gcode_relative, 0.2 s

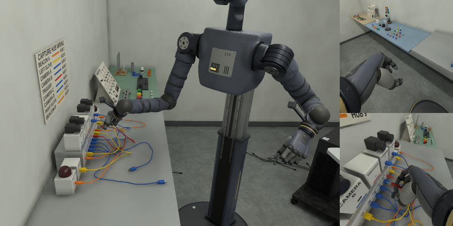R 461 -444 131, 38 -33 -86, -66 -75 0, 0, tips 18 36 107, 18 56 109, 5 40 64, -10 38 59, -20 38 54. L 265 371 241, 19 -49 -85, -93 -36 0, 17, tips 15 -24 124, 15 -69 126, 6 -43 74, -9 -40 66, -21 -39 60. Base. Camera 1180 630 776, -69 -60 -40, -67 74 5

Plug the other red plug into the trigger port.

T1 G91 G1 X11.2 Y-22.5 Z-6.7 A0.1 B0.0 C-1.8 S0.0
T2 G91 G1 X0.0 Y0.0 Z0.0 A0.0 B0.0 C0.0 S17.0
